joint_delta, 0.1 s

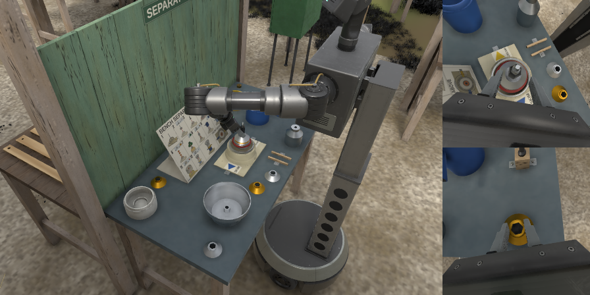R joints 19 77 -119 124 52 -29 -129, 218 -421 60, 56 11 -82, 19 -98 0, 32. L joints 88 29 -121 105 -38 18 -141, 405 104 174, -34 -46 -82, -80 59 -1, 56. Torso joints 838. Base. Camera -134 1179 1194, 37 -62 -69, -86 -52 0

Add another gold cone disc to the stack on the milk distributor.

R582545536559363464519469 L510611491572517452541500
